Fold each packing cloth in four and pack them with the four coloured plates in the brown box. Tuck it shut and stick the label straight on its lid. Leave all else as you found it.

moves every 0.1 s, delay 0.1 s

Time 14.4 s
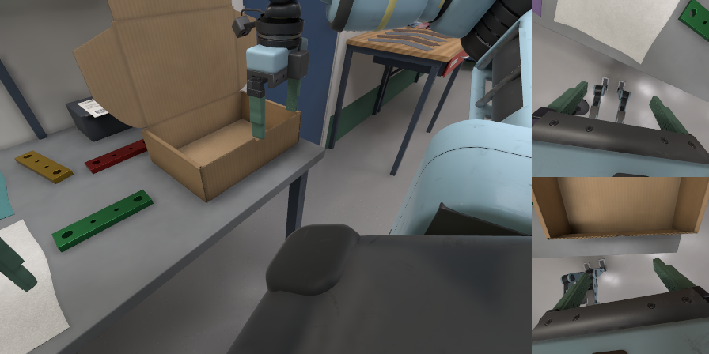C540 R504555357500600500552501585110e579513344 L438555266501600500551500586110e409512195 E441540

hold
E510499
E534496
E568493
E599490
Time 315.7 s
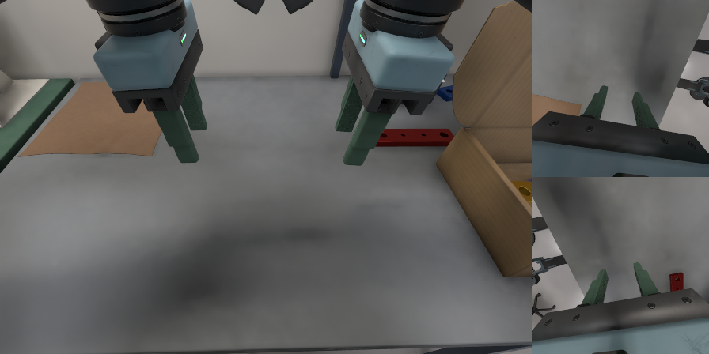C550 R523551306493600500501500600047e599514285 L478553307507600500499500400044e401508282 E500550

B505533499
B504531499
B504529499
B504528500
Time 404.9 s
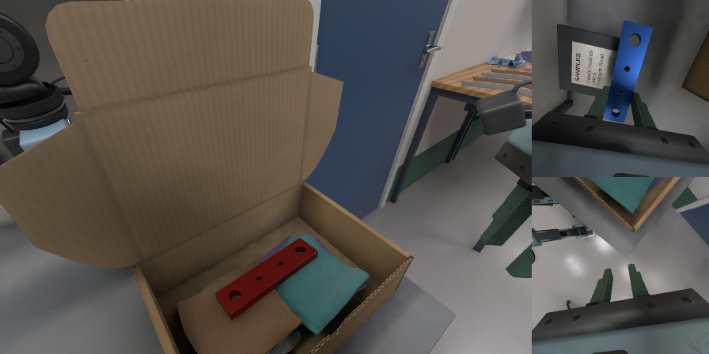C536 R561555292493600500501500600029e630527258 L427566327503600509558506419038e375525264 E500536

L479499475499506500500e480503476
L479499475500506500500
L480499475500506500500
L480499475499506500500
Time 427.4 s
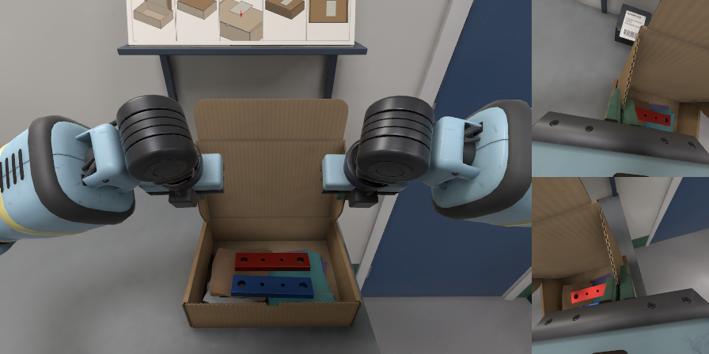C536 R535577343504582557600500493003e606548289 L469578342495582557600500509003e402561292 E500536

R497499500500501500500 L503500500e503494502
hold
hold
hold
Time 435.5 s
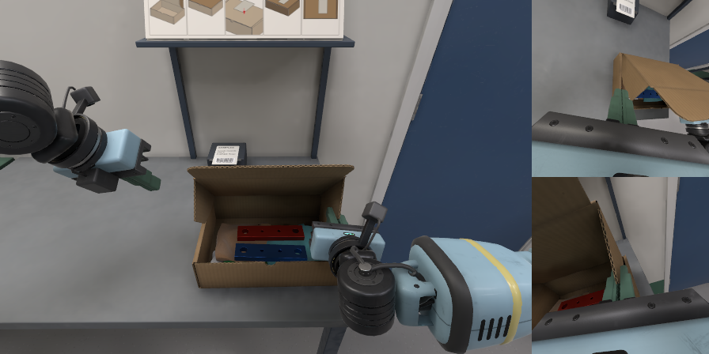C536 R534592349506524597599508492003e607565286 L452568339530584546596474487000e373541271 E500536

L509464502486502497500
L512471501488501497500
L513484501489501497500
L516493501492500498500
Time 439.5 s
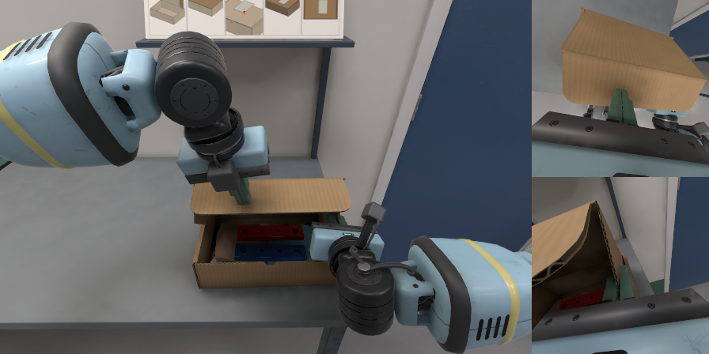C536 R534593350505525597599508492003e607565286 L491571330517595527599483499000e408530294 E500536

L500512502502499504500
L500515502503498506500
L500517504503498507500
L500518505502498507500
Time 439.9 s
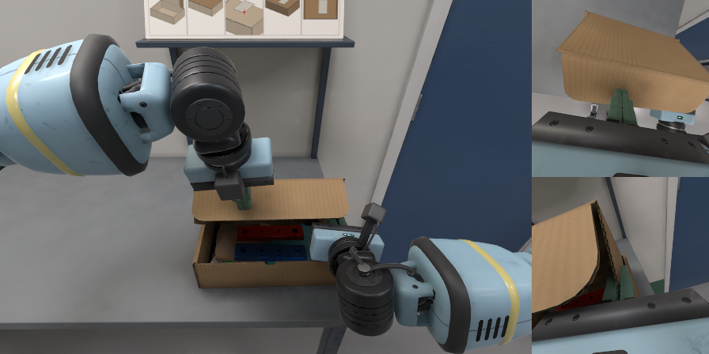C536 R534593350505524597599508492003e607565286 L491574331510595531599490500000e410530294 E500536

L500522509502498507500
R500497500 L499524511501498506500
L498524511
L498523510498499502500
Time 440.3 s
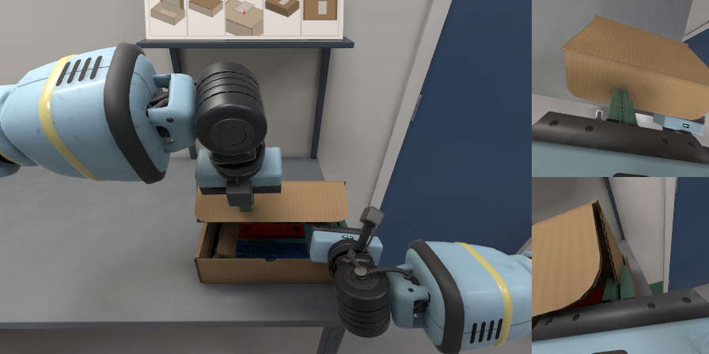C536 R535595351508522597599507491003e606566287 L491577333501593536600498502000e415529296 E500536

L498522509
hold
hold
hold
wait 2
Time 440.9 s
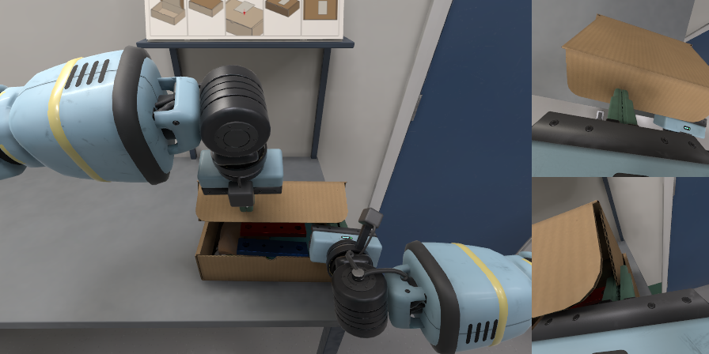C536 R535595351509521597599506490003e605567287 L491577334500593536600499503000e416529296 E500536

L499508502
L499498499e501495499
L500498498
L500501498
hold
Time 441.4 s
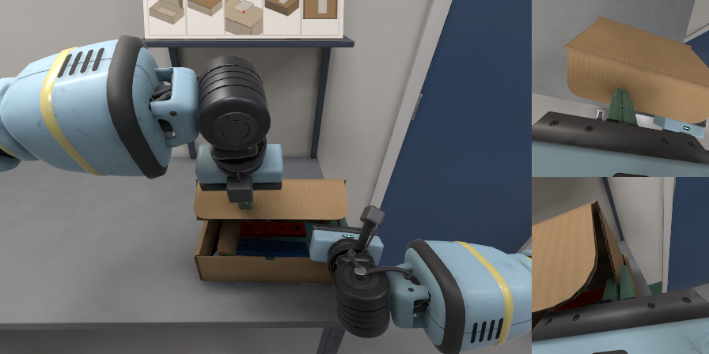C536 R535594350508523597599507490003e606566286 L491575333499594535600500503000e416527295 E500536

hold
hold
R497499499499498501521
hold
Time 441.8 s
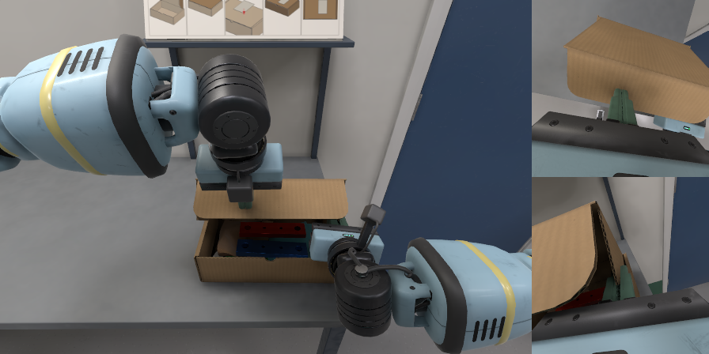C536 R535593350508523597599507490003e606565286 L491575333499594535600499503000e416527295 E500536

R498500499
hold
hold
hold
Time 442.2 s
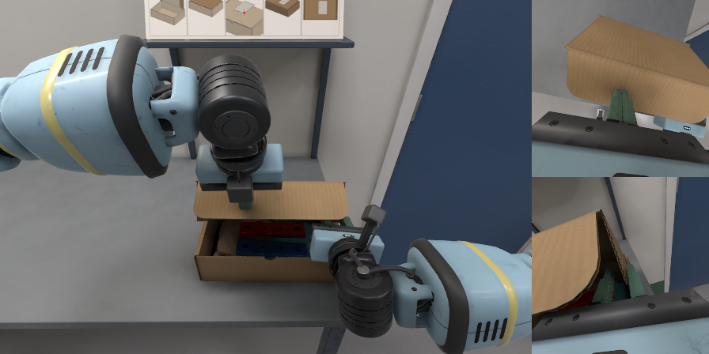C536 R534593350506523597599508492024e606566286 L491575333500594534600499503000e416527296 E500536

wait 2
R499503498
R498505495
R498504489
R498501484
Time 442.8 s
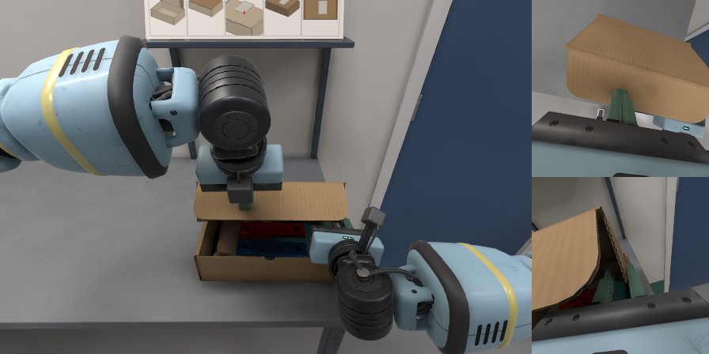C536 R534594349506523597599508492024e606566286 L491576332499594534600500503000e416528296 E500536

R498499480
R498497478e499501501
R498497478e499499502
R500496480
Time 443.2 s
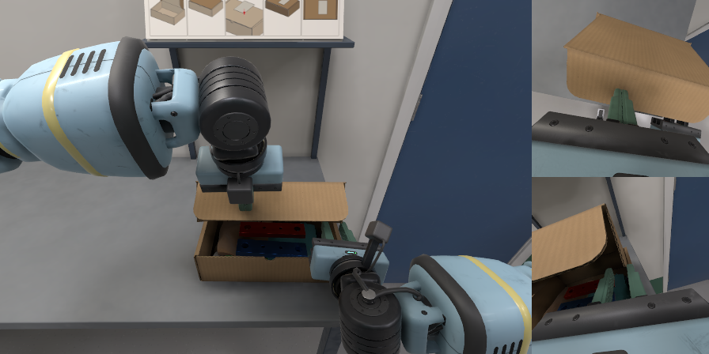C536 R533593339506524597599508492024e606567286 L491576332499594534600499503000e416528296 E500536

R506496483
R513499486
R518500491499499500500
R521499496498498499497
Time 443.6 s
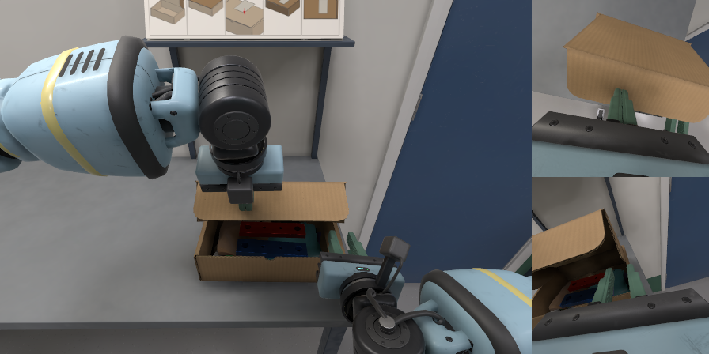C536 R537592331505524597599508492024e611567283 L491576332500594534600499503000e416528296 E500536

R521500500495495498500e528484481
R519501502492493498500
R518501503491492498500
R517500504491492498500
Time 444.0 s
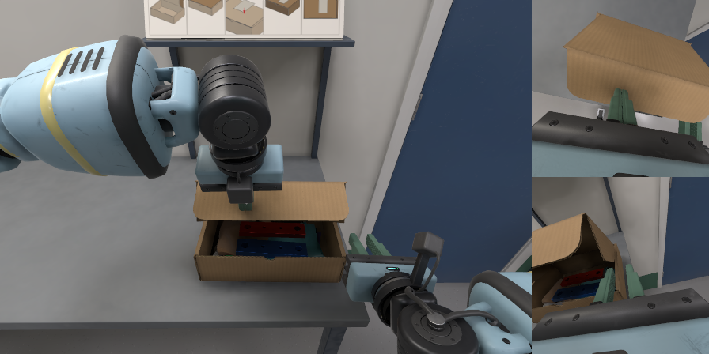C536 R544592331500531595600505498021e621562276 L491575332500594534600499503000e416527295 E500536

R514500503493493498500
R509500502496496499500
R504501501
hold
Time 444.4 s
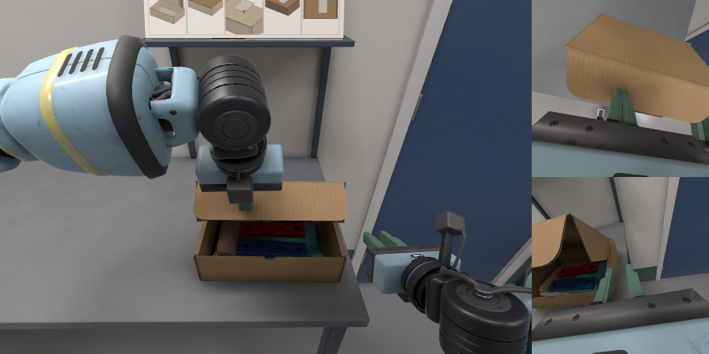C536 R551592332492540591600503508021e630556267 L491575332499594534600500503000e416527295 E500536

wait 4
R500501501
hold
hold
hold
R502499503497499500497 L500502502
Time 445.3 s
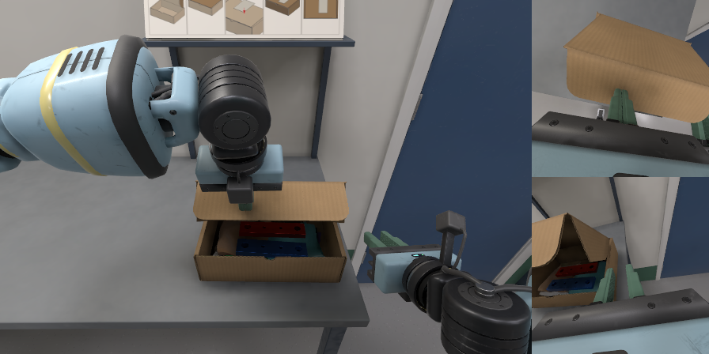C536 R551592333492540591600503508021e630556267 L491575332499594534600499503000e416527295 E500536

R504498506495498501500 L500503502
R506495509491496502500 L500504502
R508493511487495503497 L500506503
R508491513486495504500 L500507504
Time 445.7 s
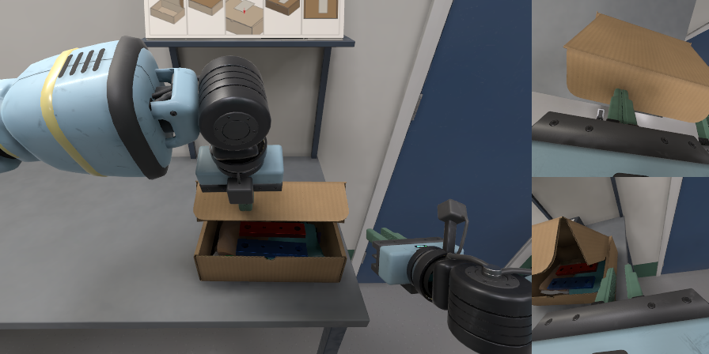C536 R552591335488547587599505511018e632553264 L491576332500594534600499503000e416528296 E500536

R507491513485495504497e505479493 L500508505
R505491512484495504500 L500508506
R503490511484495504497 L500507506
R501491510484496504500 L500507505
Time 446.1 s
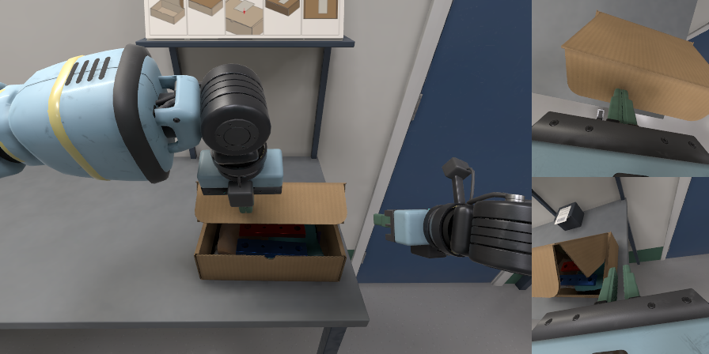C536 R555587340479564573598514516012e634545261 L491578333499594534600499503000e416529296 E500536

R500490510485497505497 L500506506
R499491509484498505500 L499506506
R499491508484498504500 L499506506
R498490507485497504500 L500505506
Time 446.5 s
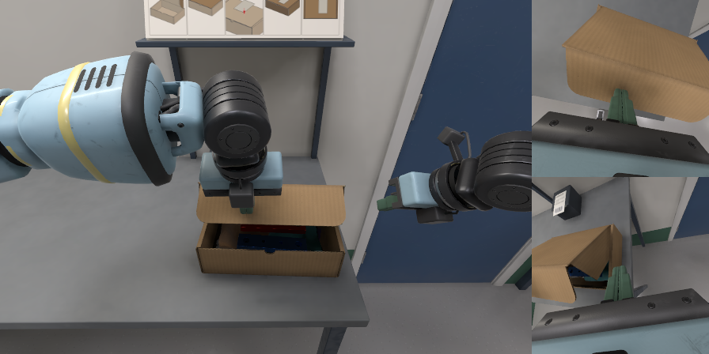C536 R555582344469579553595526517000e630539266 L491580335500594534600499503000e416530296 E500536

R499491506486497504500 L500505506
R499494504489498503500 L500504505
R499497503493499502500 L500503504
R500499502496500501500
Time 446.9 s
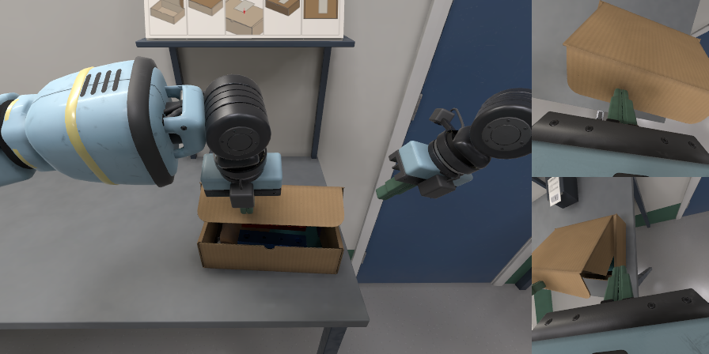C536 R554578346464585537593533515000e627537269 L491581336500594534600499503000e417531296 E500536

hold
hold
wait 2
L500502502 B501500500
L500502500 B502500500
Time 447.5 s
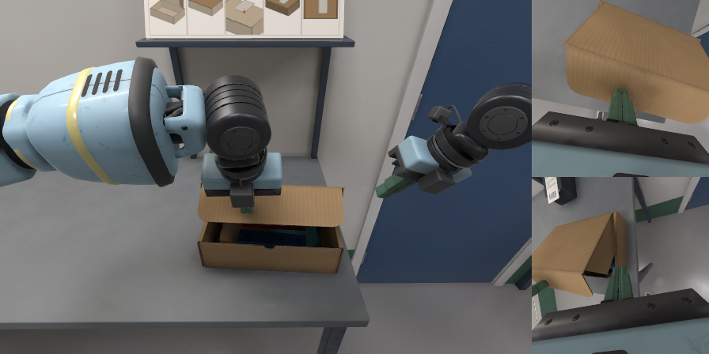C536 R554578346463586534593534514000e626537270 L491581336500594534600499503000e417531297 E500536

L500502498 B504500500
L500502496 B506500500
L500502495 B508500500
L500502493 B510500500
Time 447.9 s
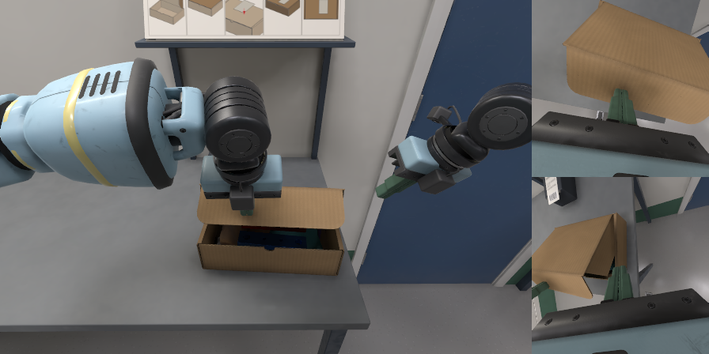C536 R554578346463586534593534514000e626537270 L491581335499594534600499503000e416531297 E500536

L500502492 B511500500
L500502491e497495498 B512500500
L500502490e497495498 B513500500
L500502489e498498499 B514500500
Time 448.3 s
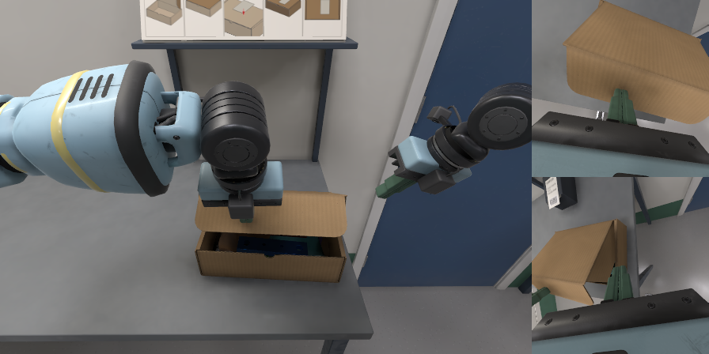C536 R554578346463586534593534514000e626537270 L491581330499594534600499503000e416530296 E500536

L500502488 B515500500
L500501487 B515500500
L500501487 B516500500
L499502486 B516500500
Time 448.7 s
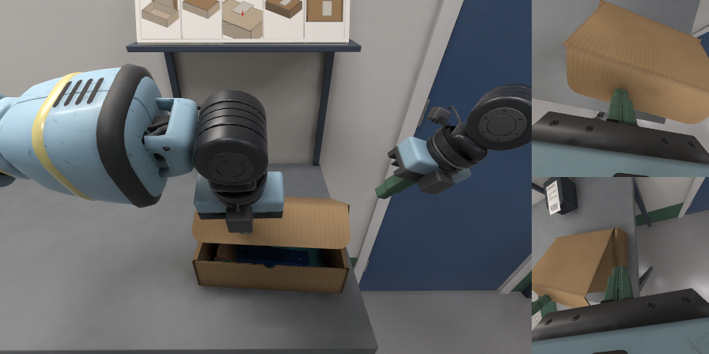C536 R554578346463586534593534514000e626537271 L491581323500594534600499503000e414529296 E500536

L500502486 B516500499
L500502486 B516500499
L500501487 B516500500
L500501488 B515500500
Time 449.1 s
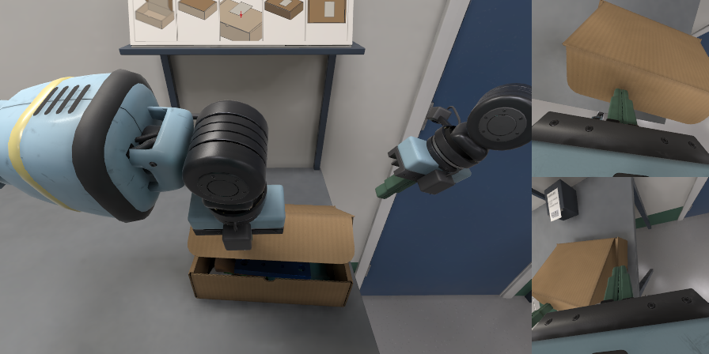C536 R554578346463586534593534514000e627537270 L491582317499594534600500503000e414529295 E500536

L500501488 B515500500
L500502488 B514500500
L500502490 B513500500
L500502492 B511500500
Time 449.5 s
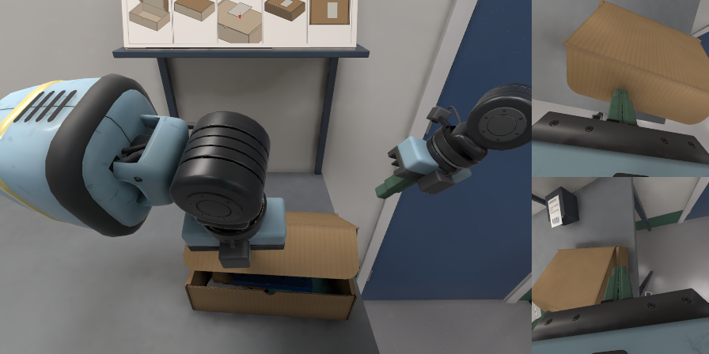C536 R554578346463586534593534514000e626537270 L491582311500594534600499503000e414529295 E500536

L500501493 B510500500
L500501493 B508500500
L500501495 B507500500
L500501497 B505500500
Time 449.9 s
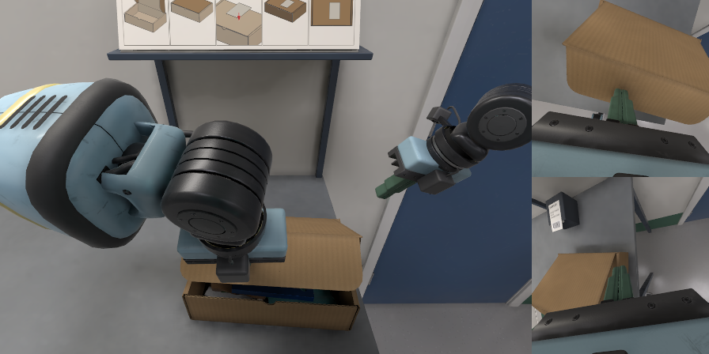C536 R554578346463586534593534514000e626537270 L491582307500594534600499503000e414528295 E500536

L500501498 B504500500
hold
hold
hold
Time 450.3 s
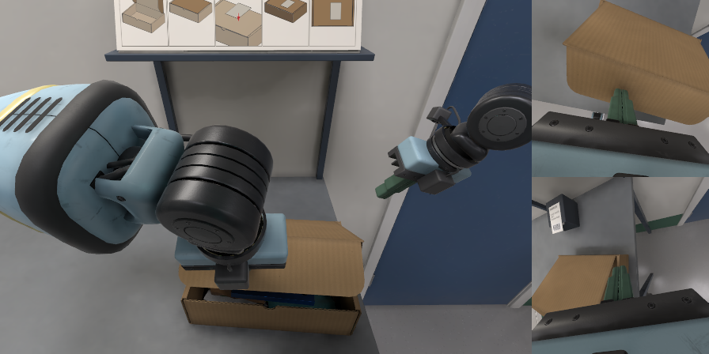C536 R554578346463586534593534514000e626537270 L491582305500594534600499503000e414528295 E500536

L500500500
hold
hold
hold
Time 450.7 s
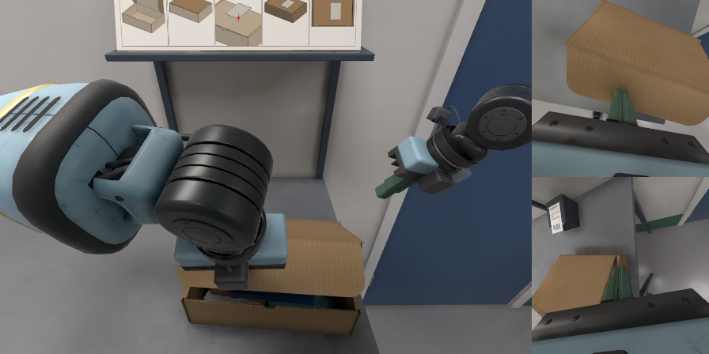C536 R554578346463586534593534514000e626537270 L491581305500594534600499503000e414528295 E500536

R496502503498500500500
R491504505497500499500
R484507509494499498500
R478509513491499498500
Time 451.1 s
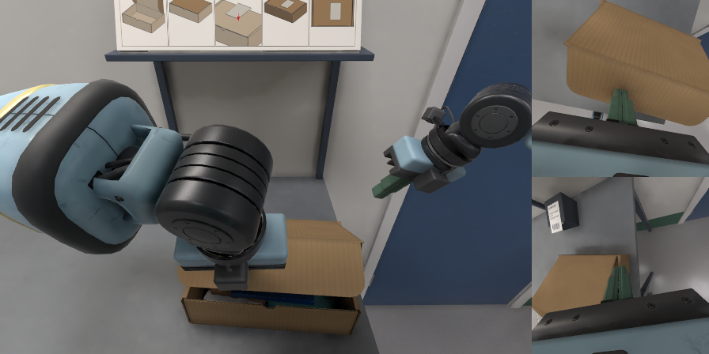C536 R551579348463588531593534513000e622537275 L491581305499594534600499503000e414528295 E500536

R475511514490499498500
R473511513490499497500
R472512513491498497500
R470512513493497498500e464500523
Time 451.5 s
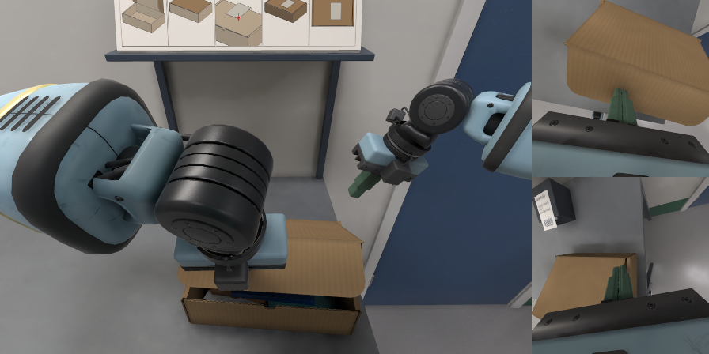C536 R542583352466592518594533510000e612537284 L491581305499594534600499503000e414528295 E500536

R470511512494496498500
R469510512495495498500
R467512512495496498500
R467512512495496498500
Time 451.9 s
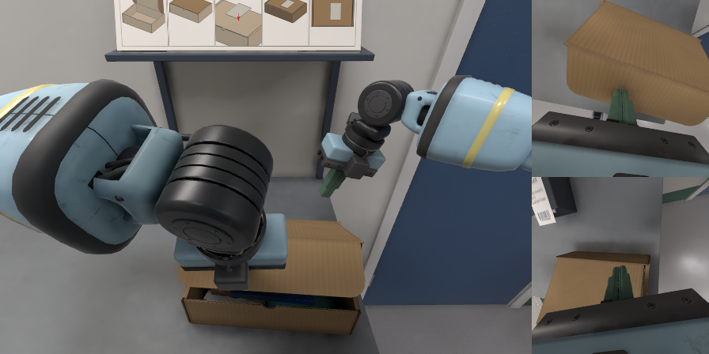C536 R526589358468595505594531513000e590539296 L491581305499594534600499503000e414528295 E500536

R468513511495496499500
R470514510495496499500
R473514508495496498500
R476516506496496498500
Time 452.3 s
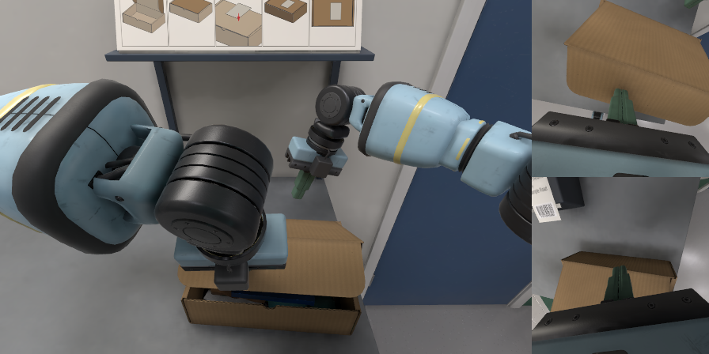C536 R514594362469595496594531516000e575543300 L491581305499594534600499503000e414528295 E500536

R480519504497497499500
R483522503498498499500
R486525502499499499500
R489528501
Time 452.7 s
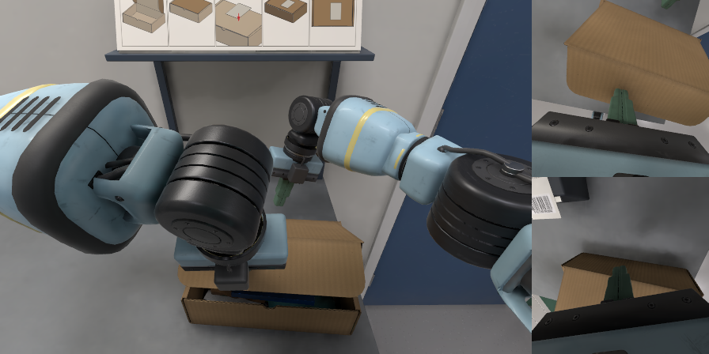C536 R505602363472595490593530519000e557548301 L491581305499594534600499503000e414528295 E500536

R493523501
R496515501
R498507501
hold
